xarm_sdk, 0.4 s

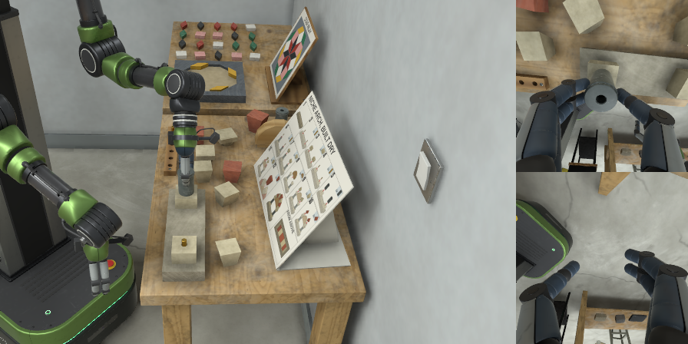R 517 -175 735, 0 -10 -99, 84 -54 6, 65, tips 0 -42 145, 12 40 146, -12 40 146. L 546 123 890, -1 1 -100, 64 -77 -2, 35, tips 0 27 145, 12 -25 146, -12 -26 146. Base. Camera 1279 -694 1772, -42 66 -62, 82 57 7
right.set_servo_cartesian([517.0, -174.6, 734.5, 176.7, 5.0, 57.2])
right.set_gripper_position(436)
right.move_thumb(0.0, -41.5, 145.2)
right.move_index(11.5, 40.3, 146.3)
right.move_middle(-11.5, 40.3, 146.3)
left.set_servo_cartesian([545.9, 122.5, 890.0, -179.0, 0.0, 39.7])
left.set_gripper_position(239)
left.move_thumb(0.0, 26.9, 144.6)
left.move_index(11.5, -25.4, 146.4)
left.move_middle(-11.5, -25.9, 146.5)
base.move(0.0, 0.0, 0.0)

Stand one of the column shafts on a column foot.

right.set_gripper_position(438)
right.move_thumb(0.0, -41.8, 145.2)
right.move_index(11.5, 40.6, 146.3)
right.move_middle(-11.5, 40.6, 146.3)
left.set_servo_cartesian([545.9, 122.5, 889.3, -179.0, 0.0, 39.7])
left.set_gripper_position(345)
left.move_thumb(0.0, 34.9, 145.1)
left.move_index(11.5, -33.8, 146.4)
left.move_middle(-11.5, -33.8, 146.5)
base.move(-0.1, 0.0, 0.0)
